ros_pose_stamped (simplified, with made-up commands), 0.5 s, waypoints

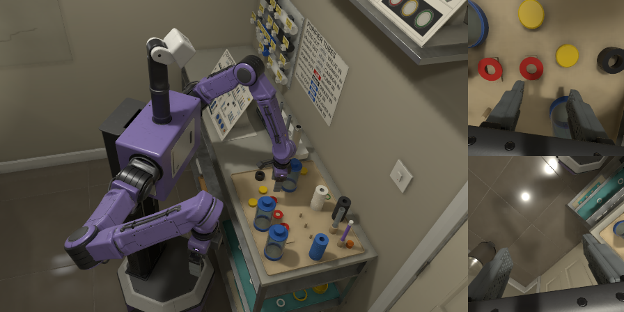R 380 -409 400, 0 0 -100, 0 100 0, 94. L 470 187 98, -1 1 -100, -38 92 1, 58. Base. Camera 583 -925 1366, -19 67 -72, 94 34 7
right_pose: {position: {x: 0.3801, y: -0.4095, z: 0.3998}, orientation: {x: 0.000, y: 1.000, z: 0.000, w: 0.000}}
right_gripper: {position: 0.0940}
left_pose: {position: {x: 0.4699, y: 0.1869, z: 0.0979}, orientation: {x: 0.194, y: -0.981, z: -0.006, w: 0.004}}
left_gripper: {position: 0.0575}
base: {forward: 0.0000, left: 0.0000, turn_left: 0.000}

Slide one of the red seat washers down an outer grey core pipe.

right_pose: {position: {x: 0.3798, y: -0.4094, z: 0.3999}, orientation: {x: 0.000, y: 1.000, z: 0.000, w: 0.000}}
left_pose: {position: {x: 0.4735, y: 0.1594, z: 0.0242}, orientation: {x: 0.183, y: -0.983, z: -0.003, w: 0.002}}
